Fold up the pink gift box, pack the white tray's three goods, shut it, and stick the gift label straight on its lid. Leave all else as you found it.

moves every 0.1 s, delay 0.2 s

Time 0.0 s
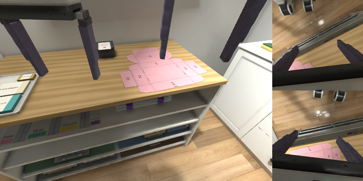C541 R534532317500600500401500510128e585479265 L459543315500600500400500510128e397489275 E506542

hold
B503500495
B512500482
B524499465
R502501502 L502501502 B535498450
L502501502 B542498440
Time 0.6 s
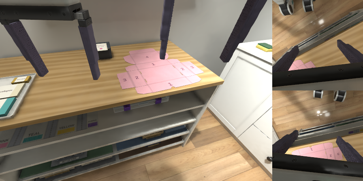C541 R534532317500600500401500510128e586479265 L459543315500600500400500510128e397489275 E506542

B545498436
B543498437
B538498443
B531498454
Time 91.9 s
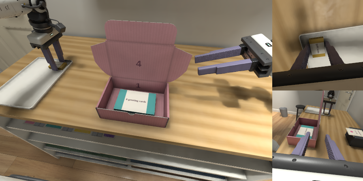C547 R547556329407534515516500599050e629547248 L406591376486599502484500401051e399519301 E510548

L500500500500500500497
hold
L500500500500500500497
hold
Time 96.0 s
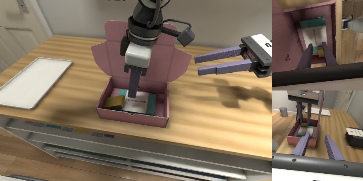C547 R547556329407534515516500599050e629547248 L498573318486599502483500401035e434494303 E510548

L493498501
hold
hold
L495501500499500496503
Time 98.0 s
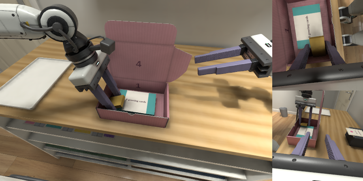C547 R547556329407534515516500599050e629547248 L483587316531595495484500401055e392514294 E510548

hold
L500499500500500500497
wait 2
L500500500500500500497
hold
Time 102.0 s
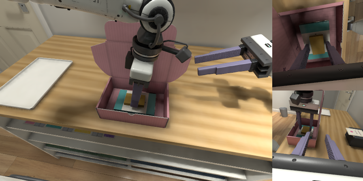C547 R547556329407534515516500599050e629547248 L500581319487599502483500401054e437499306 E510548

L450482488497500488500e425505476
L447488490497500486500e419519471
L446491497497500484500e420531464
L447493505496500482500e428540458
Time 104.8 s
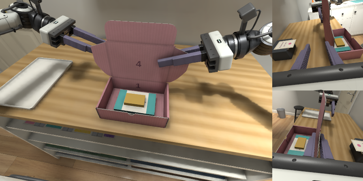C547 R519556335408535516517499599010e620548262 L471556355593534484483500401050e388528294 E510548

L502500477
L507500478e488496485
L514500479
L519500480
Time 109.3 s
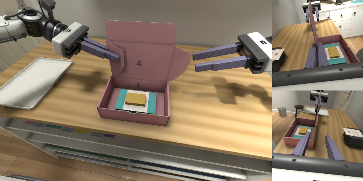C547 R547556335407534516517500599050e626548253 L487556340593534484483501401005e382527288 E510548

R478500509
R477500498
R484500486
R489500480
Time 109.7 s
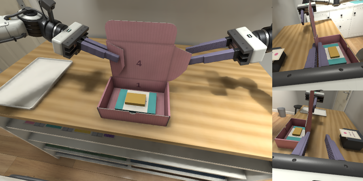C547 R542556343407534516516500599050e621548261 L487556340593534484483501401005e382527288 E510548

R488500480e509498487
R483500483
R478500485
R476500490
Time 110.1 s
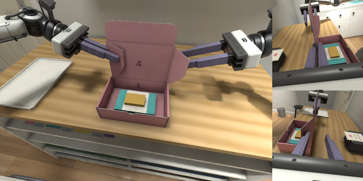C547 R536556336408534517517499598050e624548256 L487556339592534483481501402005e383527289 E510548

R477501499
R481500507
R485500512
R490500511
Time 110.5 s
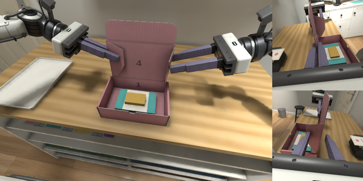C547 R526556332407534516517499599050e624548257 L487556340593534484483501401005e382527288 E510548

R495500506
hold
hold
R500500499500500500460
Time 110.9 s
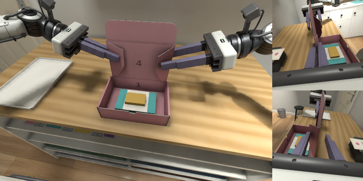C547 R521556336407534516516500599050e621548261 L487556340593534484483501401005e382527288 E510548

R499500498500500500460
R498500497500500500460
R498500497500500500460
R498500498500500500476
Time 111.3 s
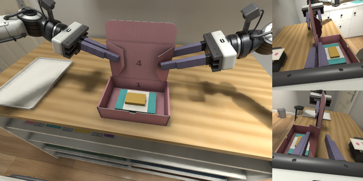C547 R521556335407534516516500599046e621548261 L487556340593534484483501401005e382527288 E510548

R498500497
R498500498
R499500500500501500500
hold
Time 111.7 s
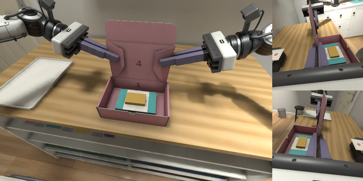C547 R520556334407534515516499599006e621548261 L486556339592534483482501402005e383527289 E510548

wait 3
L501500501500498500540
L501500501500498500540
L501500501500498500540
L501500501500498500540
L500500500500499500540
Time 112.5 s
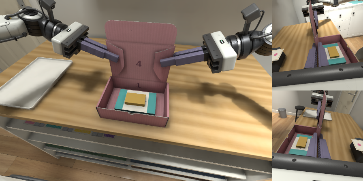C547 R520556334407534515516499599005e621548261 L486556339592534483482500402007e383527289 E510548

L500500500500499500530
hold
hold
hold
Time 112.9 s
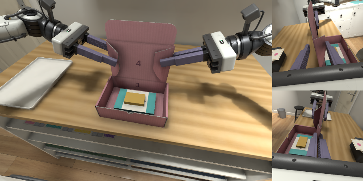C547 R520556334407534516517499599005e621548261 L487556340593534484483500401062e382527288 E510548

hold
L492500501
L480500502
L468498505
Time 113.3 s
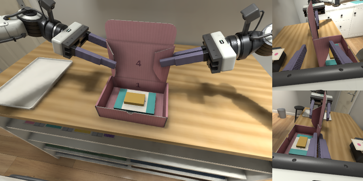C547 R520556334407534516517499599005e621548261 L486556340593534484483500401075e382527288 E510548

L461494508
L467494507
L484497503
hold
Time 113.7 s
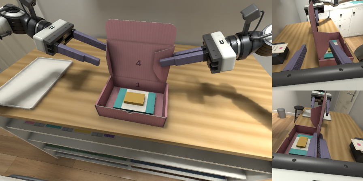C547 R520556334407534516517499599005e621548261 L474555342593534485484501401075e379528284 E510548

hold
hold
hold
L500490507500501498460e505494505
L500478514500502495460
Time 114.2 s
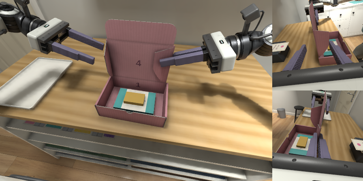C547 R520556334407534516517499599005e621548261 L470554343593534485483501401075e379528284 E510548

L502469521499502494460
L506464524499502494468
L516465524499502495500
L525469520
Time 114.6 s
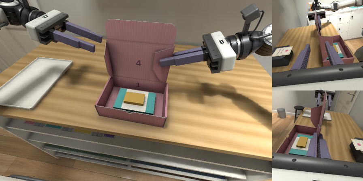C547 R520556334407534516517499599005e621548261 L470546348594529482481501402039e383526289 E510548

L534477509
L539485496e509489505
L541491485
L540495480
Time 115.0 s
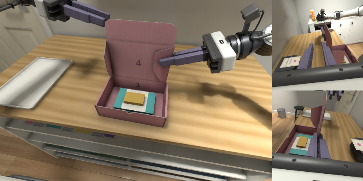C547 R520556334407534516517499599005e621548261 L480532356595525480479501402029e394522298 E510548

L533498481
L524500483
L511503482497499500500
L500507479494500501500
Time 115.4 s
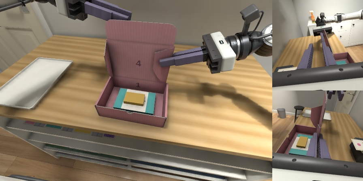C547 R520556334407534516517499599005e621548261 L497530348595525480479501402029e394520298 E510548

R500500501 L496511481492500502500
L497516485490500502500e493500494
L497519489488501503500e497503498
L498520493486501504500e501505502
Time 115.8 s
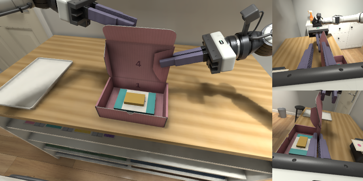C547 R520556334407534515516498599005e621548261 L500532341595524479480493402028e390521295 E510548

L499518497485500504500e504502504
L499515501483500504500
L500513502482501504500
L500513503483500505500
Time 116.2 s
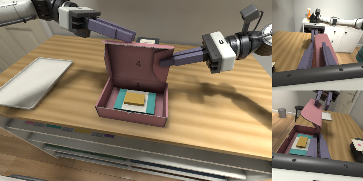C547 R520556334407534515516499599005e621548261 L499539337594523474481472406029e390522295 E510548

L500512503486500504500
L500511503489500503500
L500509503493500502500
hold
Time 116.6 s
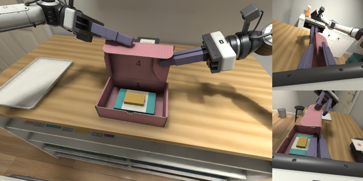C547 R520556334407534515516499599005e621548261 L499542338593520468482449416029e394523298 E510548

hold
R500500500500501500540
R500500500500501500540
R500500500500500500540
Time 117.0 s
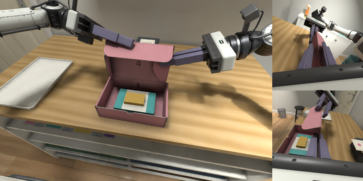C547 R520556334407534515516499599005e621548261 L499544338592519467482443420029e395524299 E510548

R500500501500500500540
R500500501500500500540
R500500500500500500540
R500500500500500500530
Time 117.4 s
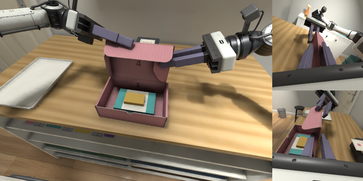C547 R520556334407534516516499599031e621548261 L499544338592519467482443420029e395524299 E510548

hold
hold
hold
R502501500500501500500
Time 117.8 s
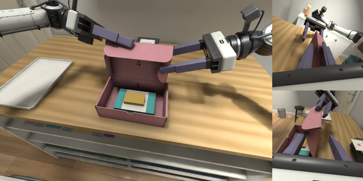C547 R520556334407534516516499599075e621548261 L499544338592519467482443420029e395524299 E510548

R512501497500502500500
R525500495500503500500
R536499494500503500500
R540501495 L499504500
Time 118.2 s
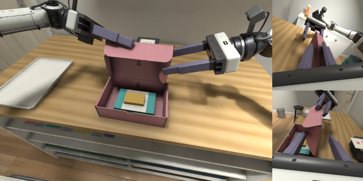C547 R524556333408534518518499598075e622548259 L499544338592519467482443420029e395524299 E510548

R531506507e504499493 L499504497504500501500
R518512520500499500500e495501508 L498504494508500500500
R507521529500498498500 L497506488513500498500
R500529532499496496500 L496507483517499497500
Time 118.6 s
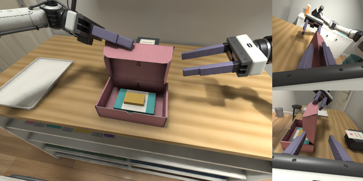C547 R538558334408534520520499598075e627548251 L499544337592520467482446418029e394524298 E510548

R489534530499494494500 L495509482518499497500
R479538525499493493500 L495510482519500498500
R472538517499494493500 L495512483519500498500
R469535509499495493500 L495514483519500497500
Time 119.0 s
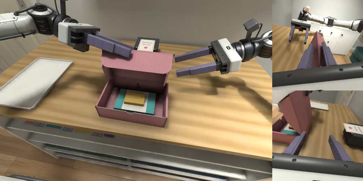C547 R536571347409540512513499599075e618551264 L498546329594522473481468407029e386525292 E510548

R471527500 L495515484519500497500e486505483
R476517493 L495514485519501497500
R487508493 L496515485519500497500
L496516486518500497500
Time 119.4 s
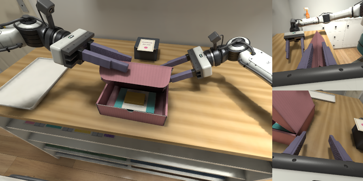C547 R524584349412547505506500600075e607554274 L496550321595523480480496402029e379528283 E510548

L496517487518500497500
R499501499 L496518488518500497500
L497518490518500497500
L497517492517500497500
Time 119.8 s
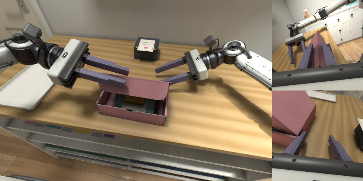C547 R522585348412547506507500600075e607555274 L495556315596523485480520404029e373532276 E510548

L498517493516500498500
L498517494516500498500
L498517495515500497500
L499516497513500497500
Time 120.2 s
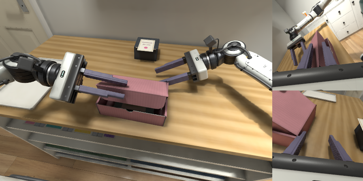C547 R522585348412547506507500600075e607555273 L493564310597521491482547414029e370535270 E510548

L499510499508500499500
hold
hold
hold
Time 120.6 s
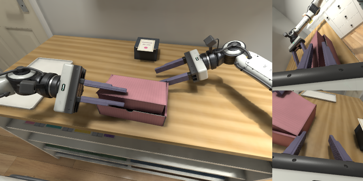C547 R522585348412546506507500600075e607555273 L493569308598519494484560422029e369537267 E510548

R500501499500500500460 L500500501493499502500
R500501499500500500460 L500500501485499503500
R500501499500500499460 L500500501482500504500
L500502500482500504500
R500499501500500500469 L500502499482500504500
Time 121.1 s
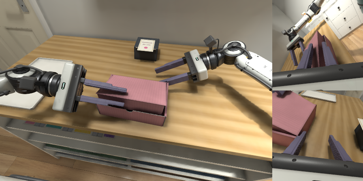C547 R522585348412546506507500600075e607555273 L493569308598521492483551416029e369537268 E510548

Re499501501 L500502499482500504500e504495508
L500502499482500504500
L500501499482500504500
L500502499482500504500
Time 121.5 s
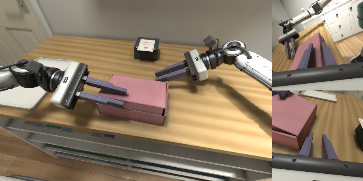C547 R522585348412547506507500600029e607555273 L493569308596523487480528406029e371536271 E510548

L500503500482500503500
L500503500483500503500
L500503501485500503500
L501505501490500502500
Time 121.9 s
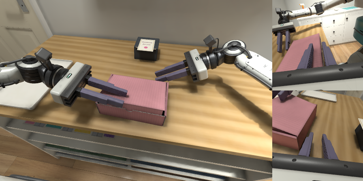C547 R522585348412547506507500600029e607555273 L493570307595524479479497402029e373535275 E510548

L500508500494500502500
L500509499
L500509500
L500506501
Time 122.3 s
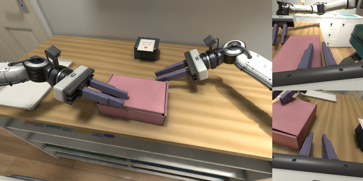C547 R522585348412547506507500600029e607555273 L493572308594524476480481404029e374535278 E510548

hold
L500498500
L500494500
L500487500504500499500
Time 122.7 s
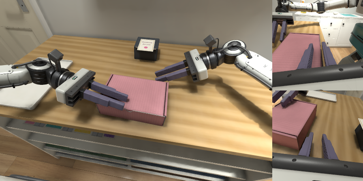C547 R522585348412547506507500600029e607555273 L493575307594524475480479404028e375535278 E510548

L500484499507500498500
L500489499
hold
L500499500500500500500
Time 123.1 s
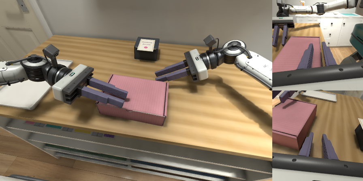C547 R522585348412547506507500600029e607555273 L493570307594524477480485403029e373535276 E510548

hold
R500498500 L499499500
R500489500 L491495502496498499500
R500477500 L482490505491496499500
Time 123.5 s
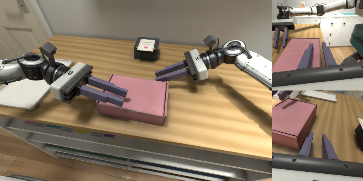C547 R522585348412547506507500600029e607555273 L493569307594524477480486403029e373534276 E510548

R500465500 L473485506487494499500
R500459498500500498500e504476503 L469483508485493498500
R500463490499501493500e509469499 L474485513483493498500
R501473483498503487500e511467496 L483490518483493498500
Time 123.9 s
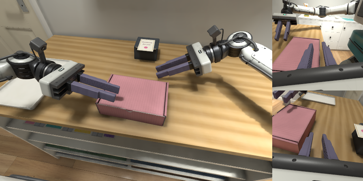C547 R522576348412547506507500600029e608551274 L485565309596520480485475404029e370534270 E510548

R502485479497504483500 L492495522483493498500
R501493477497503482500 L497498525483493498500
R501499476497503482500 L501501527483493498500
R502500475498504481500e500485499 L503502528483492498500e506497514
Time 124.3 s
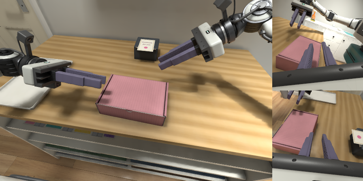C547 R522564341422562508511501599029e612537273 L477560316598513486494451413029e368535266 E510548

R503500475498504481500e497470499 L504503529483492498500
R502500476497504482500e494464500 L505503530484492499500
R502498480497503484500 L506505530484492499500
R502499484498502488500 L507504530483492498500
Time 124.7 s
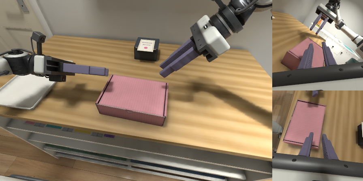C547 R522563330443581510517500599029e612526272 L478561329600507494501430428029e371534272 E510548

R501500491499501494500 L508505531483492498500
R501500497499500498500e499497500 L508505531484492498500e511498517
L508506531484492499500
L507505531483492499500
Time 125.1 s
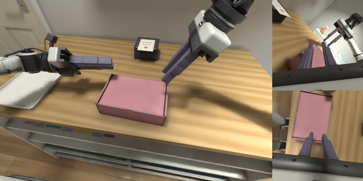C547 R523563324458590509520499598029e610517273 L481562340600505503506416446029e375535279 E510548

R499500500 L507506531483492498500
L507506532483492498500
L508506531483492498500
L508506531484492499500
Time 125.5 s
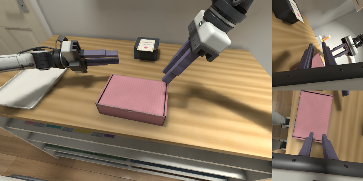C547 R523563324459591509520500598029e609517273 L484565356599505514508404473029e381534287 E510548

L509507531484492499500
L511508532483492498500e518498518
L515510532484493498500e523498520
L520510531486493499500
